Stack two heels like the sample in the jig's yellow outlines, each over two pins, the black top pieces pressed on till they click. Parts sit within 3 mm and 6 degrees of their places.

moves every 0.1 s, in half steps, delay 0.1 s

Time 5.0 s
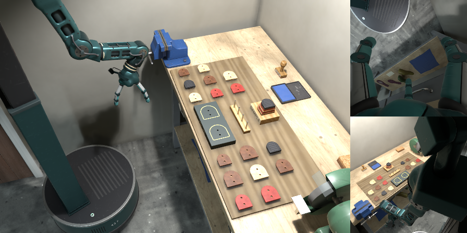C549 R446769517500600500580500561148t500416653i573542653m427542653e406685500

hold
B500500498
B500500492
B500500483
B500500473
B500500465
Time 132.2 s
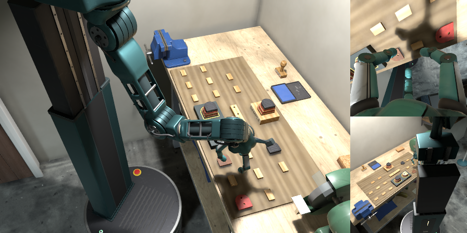C549 R552731394500600501435500424059t500462652i533519652m467519652e490699413

R521504396498508500500
R522510402498510500500
R517530424
R511548447
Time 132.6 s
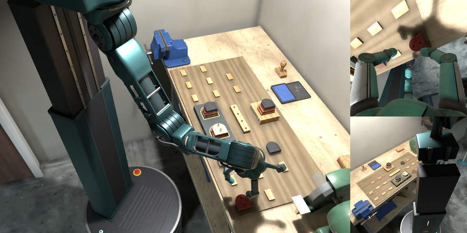C549 R556733374500600500431500428059t500462652i533519652m467519652e495693403

R506552475
R501538492
R500522500
R500510500
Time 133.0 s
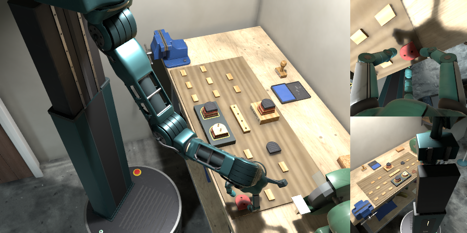C549 R556742371500600500431500428059t500462652i533519652m467519652e495692401

hold
hold
R500506500
R500514502
R498526502
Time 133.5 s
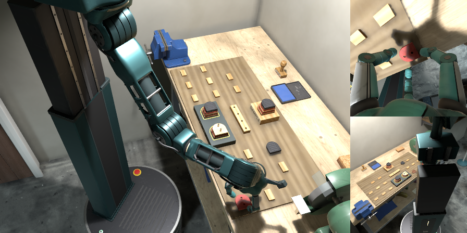C549 R557743371500600500431500428059t500462652i533519652m467519652e495693402

R498532502t500502500i498499500m502499500
R498530500t500504500i497498500m504498500
R500520500
R500510500t500504500i497498500m504498500
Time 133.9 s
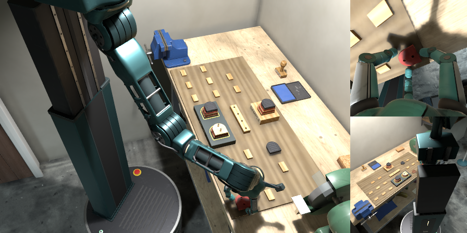C549 R556749371500600500431500428054t500465652i531518652m469518652e495693402

Rt500504501i497498501m503498501
Rt500504501i497498501m504498501
Rt500499500i496498500m501500500
Rt500509496i488493495m512493495
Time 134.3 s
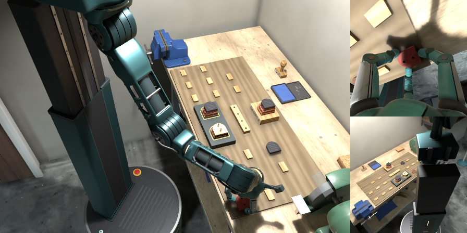C549 R556749371500600500431500428048t500468653i528516653m472516653e495693402

R500498500t500520492i476486488m524486488
R500488500t500528487i468482481m533481480
R500472500t500527488m532481481
R500446502i471483483
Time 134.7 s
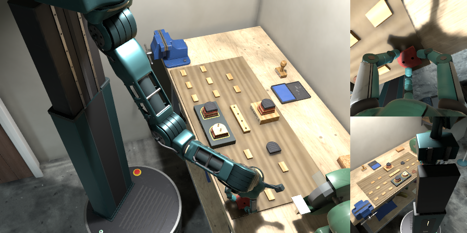C549 R556747371500600500431500428044t500469652i525515651m473515652e495693402

R499426508
R493422533
R487434563
R481460590
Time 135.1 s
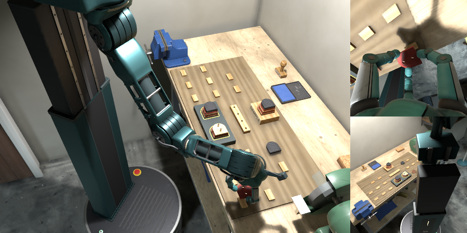C549 R555732377500600499431500428044t500469652i525515651m473515652e494695405

R479484606
R476498612
R476500614
R476500612
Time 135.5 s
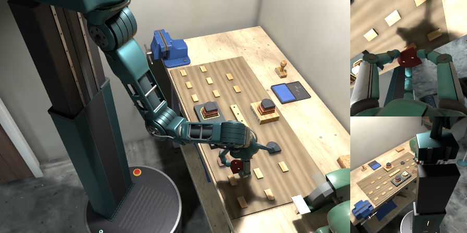C549 R551730399500600499431499428044t500469652i525515651m473515652e487701417

R477502610
R477502610
R478500612m531480481
R479500610m531480481
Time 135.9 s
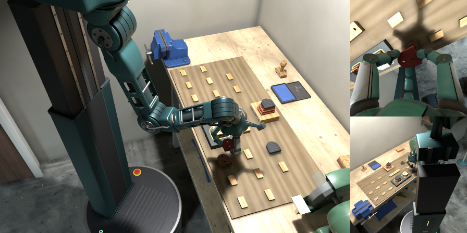C549 R546730422500600499431499428044t500469652i525515651m473515652e479705427

R479500604m531480481
R482504586m531480481
R485510567m531480481
R493520539m531480481
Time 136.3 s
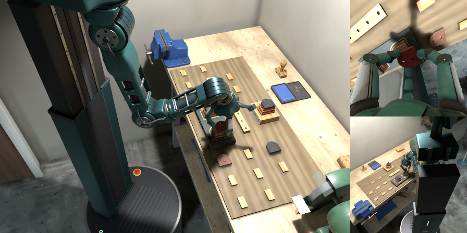C549 R542731440500600499431499428044t500469652i525515651m473515652e473707433

R498524518m531480481
R499520504m531480481
Rm531480481
Ri471483484m531480481
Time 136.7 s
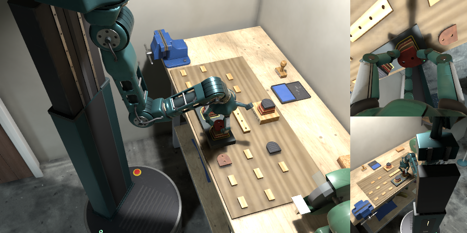C549 R542735442500600499431500428044t500469652i525515651m473515652e471707433

R500500500m531480481
Rm531479481
Rm531479481
Rm531479481
R500502498500498500500m531479481
R502504498m531479481
R502510498500498500500m531479481
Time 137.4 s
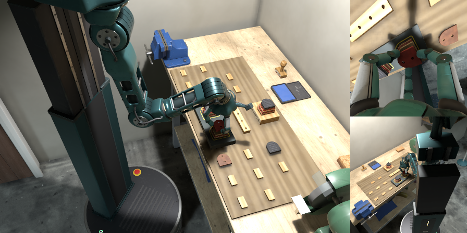C549 R542735442500600500432500427044t500469652i525515651m473515652e471707433

R502514500t500520492i478487489m524483488
R498518500t500507498i492495497m509494497
R498516500t500499500i501500500m499500500
R500510500t500499500
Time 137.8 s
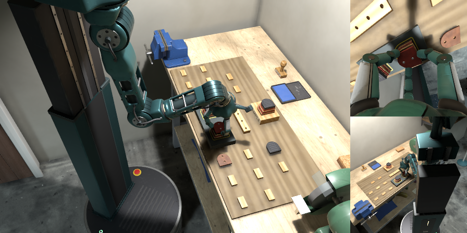C549 R542738442500600500432500427046t500468652i527515651m472516652e470707433

Rt500499500i501501500m499501500
R500500500t500498500i501501500m499501500
Rt500497500i503502500m497501500
Ri502501500
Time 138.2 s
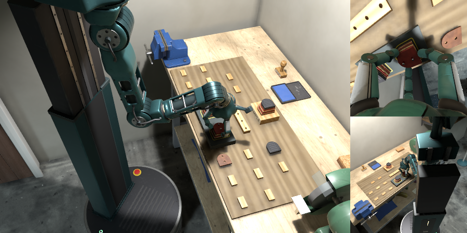C549 R542739442500600500432500427051t500465652i529516652m470517652e469707433

Ri503501500m498501500
Rt500499500
R500494500t500499500i502501500m499501500
R500482500i501501501
R501468490
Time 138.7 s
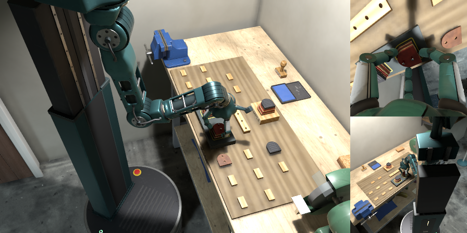C549 R542738442500600500432500427056t500463652i531518652m468518652e470707433

R503454476
R505460448
R507480418
R508500398500502500500
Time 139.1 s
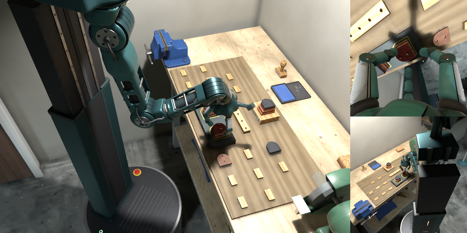C549 R543730435500600500432500427057t500463652i532518653m468519652e475706431

R508510396
R508524414500502502500
R505544438
R503552464
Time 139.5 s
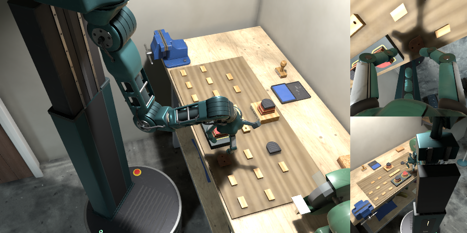C549 R544734416500600501431500428057t500463652i532518653m468519652e477706426

R500546486
R500528498
R500514500
hold
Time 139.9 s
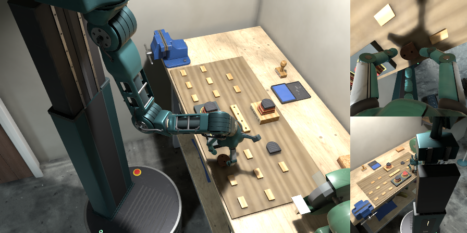C549 R544742413499600500431500428057t500463652i532518653m468519652e476706426

R500502500
hold
hold
hold
R500506502
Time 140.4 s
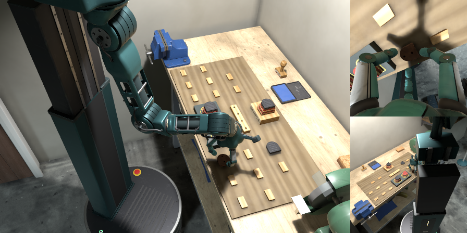C549 R544742413500600500431500428057t500463652i532518653m468519652e476706426

R498514502
R498524500
R498532500t500502500i497498500m502499500
R498528500t500504500i495497500m504498500
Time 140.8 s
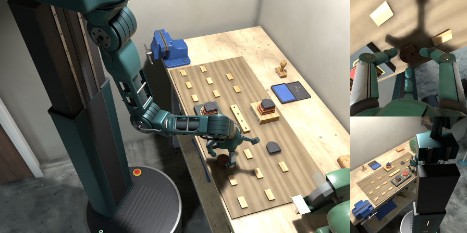C549 R544747413500600500431500428056t500463652i531518653m468518652e474706427

R498520502t500504500
R500510500t500504500i495497500m504498500
Rt500504500i495497500m504498500
Rt500504500i495497500m504498500
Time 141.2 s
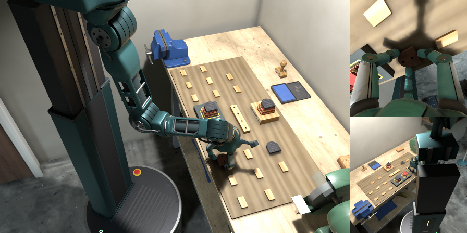C549 R544749413500600500431500428046t500468652i526515653m472516653e473706427

Rt500504499i493496497m506496498
Rt500515494i481489490m519489491
R500498500t500524489i470483482m530483483
R500488500t500526488i469482481m532481481
R500472500
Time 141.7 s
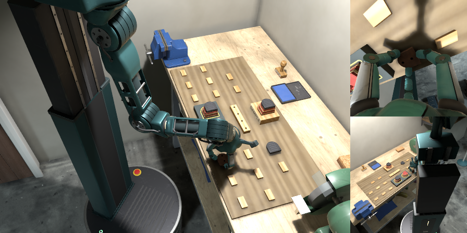C549 R544749413500600500431500428042t500470652i523514651m474515652e473706427

R500446502
R499424510
R499420536
R495434566500502500500
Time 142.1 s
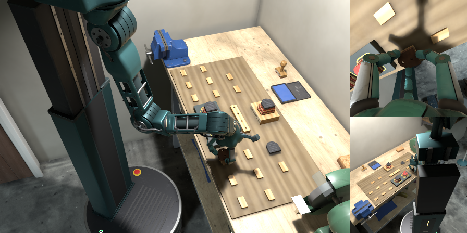C549 R544737414500600500431500428041t500470652i523513651m474515652e476706426

R493462592
R492486604
R493500596502502500500
R495506578
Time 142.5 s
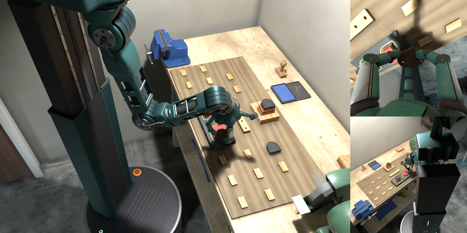C549 R542730433500600499430500428041t500470652i523513651m474515652e474707432

R497518550
R498526526
R499522508
R500510502500500500500
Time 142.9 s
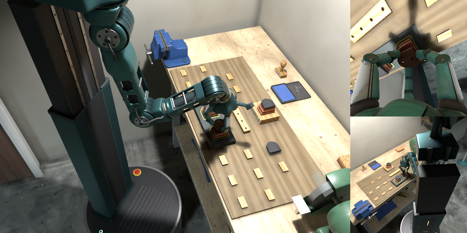C549 R542734442500600500430500429041t500470652i523513651m474515652e471707433

hold
R500500500
hold
Ri470483482m531480481
Rm531480481
R500502498500498500500m531480481
R502502498500496500500m531480481
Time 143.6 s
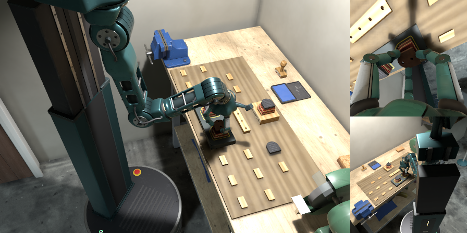C549 R542735442500600500430500429041t500470652i523513651m474515652e471707433

R503506496500494500500m531480481
R503510496500494500500t500520492i477487488m524484488
R500512498t500507498i492495497m509494497
R500512500t500499500i501500500m499500500
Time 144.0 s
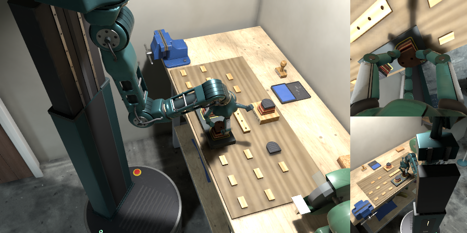C549 R542736442500600500432500426042t500470652i523514652m473515652e471707433

Rt500499500
Rt500499500i501501500m499501500
R500500500t500498500i501501500m499501500
Rt500497500i502501500m498501500
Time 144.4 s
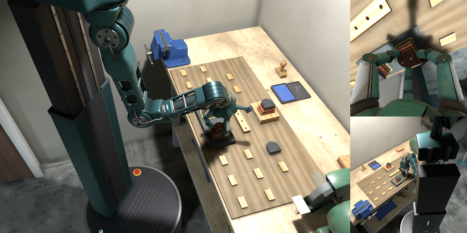C549 R542738442500600500432500426047t500468652i526515652m471517652e470707433

Rm498501500
Ri504502500
Rt500499500i504502500
R500490500
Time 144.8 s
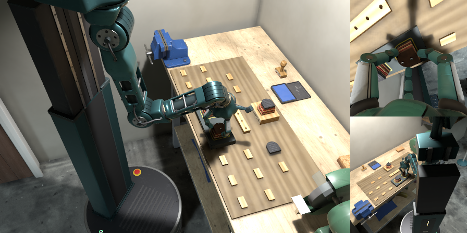C549 R542738442500600500432500426052t500465652i529517652m469518652e470707433

R502476500t500499500i502501500
R523464493m499500500
R551462485
R582476475
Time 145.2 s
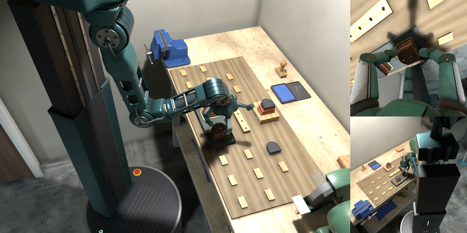C549 R545732441500600500432500426055t500464652i531518652m469518652e477706432

R603492470
R614500465500502500500
R616500466
R616500466
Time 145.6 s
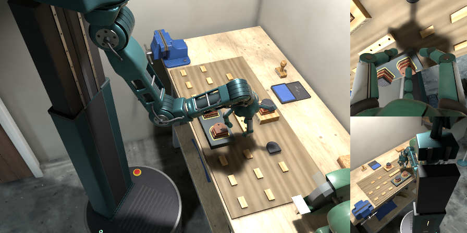C549 R566731435499600500432500427055t500464652i531518652m469518652e497699429

R614502465500502498500
R601518470
R584536475498502498500
R553548485
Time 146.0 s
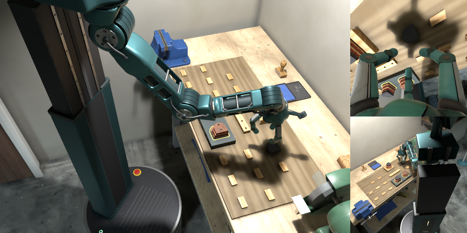C549 R589734428499600500431499428056t500464652i531518652m469518652e513687425

R523546493
R504532499
R500516500
hold
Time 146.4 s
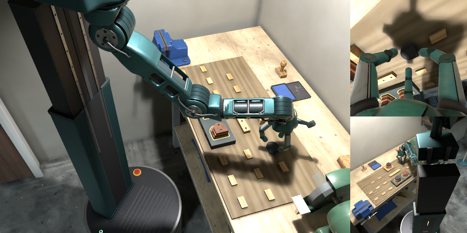C549 R592741427500600500431499428056t500464652i531518652m469518652e515685425

hold
hold
R500506500
R498514500
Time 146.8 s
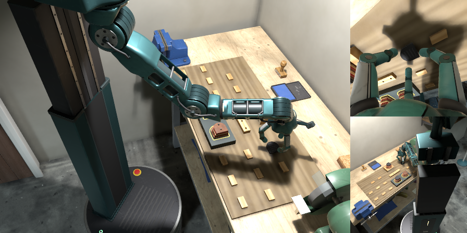C549 R593741427500600500431500428056t500464652i531518652m469518652e515686425

R498526500
R498532500t500502500i498499500m502499500
R498530500t500504500i496498500m504498500
R500520500t500504500
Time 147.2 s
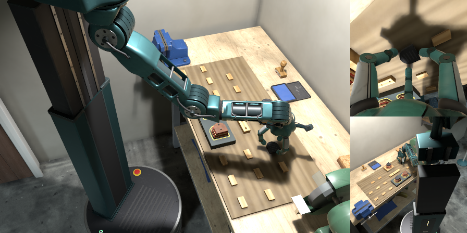C549 R592746427500600500431500428054t500465652i530518652m469518652e515686425

R500510500t500504500i496498500m504498500
R500502500t500504500i496498500m504498500
Rt500504500i496498500m504498500
Rt500504499i495497498m505497498
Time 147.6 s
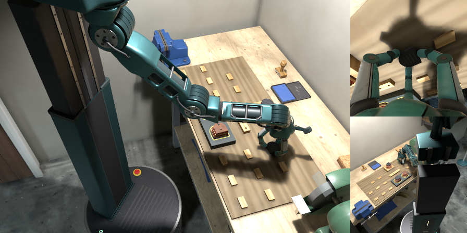C549 R592748427500600500431500428045t500469653i527515653m473515653e515686425

Rt500514495i482490492m518490492
R500498500t500524489i471483483m529483483
R500488500t500526487i469482481m532482481
R500470500i470483482
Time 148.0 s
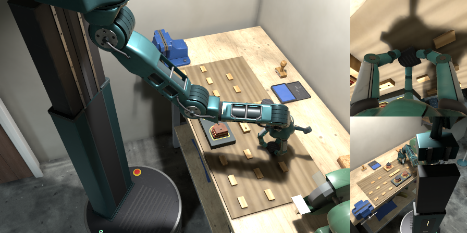C549 R592747427500600500431500428041t500471652i524514651m475515652e515686425

R498444500t500525488i471483483
R490422503
R462420511
R432436521
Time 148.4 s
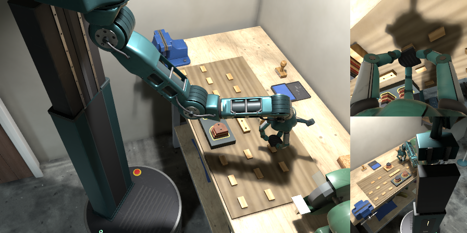C549 R589734427501600500431500428041t500471652i524514651m474515652e512688425

R407464529502502502500
R392486533
R386500535500502502500
R386502535
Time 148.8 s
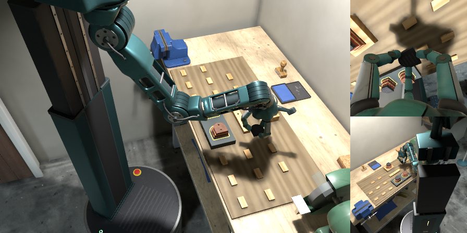C549 R569729434501600500430500429041t500471652i524514651m474515652e497699429

R388502535
R392502533
R407506529
R428512522502502502500
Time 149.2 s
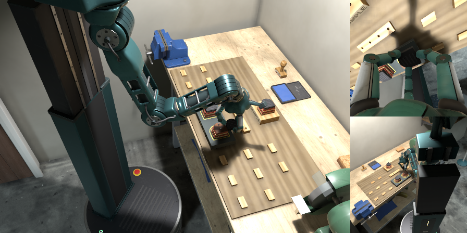C549 R548729440501600500430500429041t500471652i524514651m474515652e478706432

R458520512
R481524505
R496520501
R500512502
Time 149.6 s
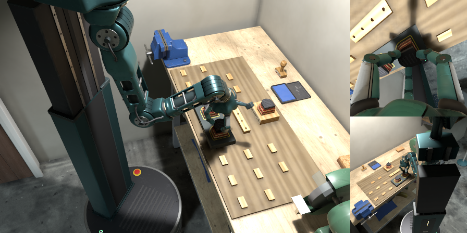C549 R542733442500600500429500429041t500471652i524514651m474515652e471707433

hold
hold
hold
R500500498500498500500
R500502498500496500500
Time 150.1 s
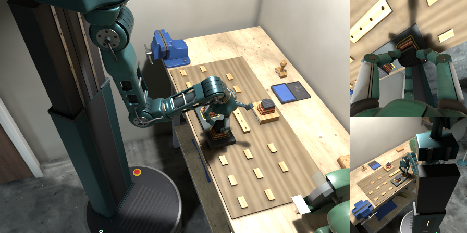C549 R542734442500600500430500429041t500471652i524514651m474515652e471707433

R500508498
R500512500500498500500
R500516500
R500518500
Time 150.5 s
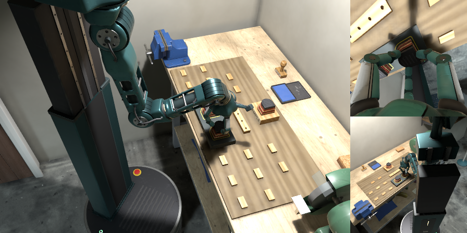C549 R542736442500600500431500428041t500471651i524514651m474515651e471707433

R500520500
R500524500
hold
R500520500
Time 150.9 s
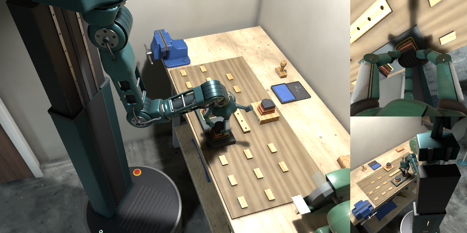C549 R542737442501600501431501428040t500471651i524514651m475515651e470707433

R500512500
R500504500
R500496500
R500490500
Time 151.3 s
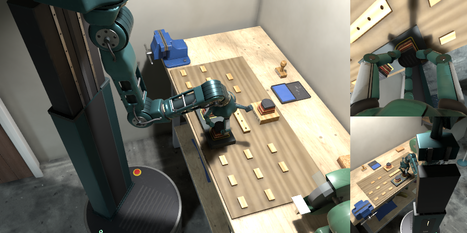C549 R542736442500600500431500428041t500471651i524514651m475515651e470707433

R500490500
hold
hold
R500494500t500513495i484491493m517490493
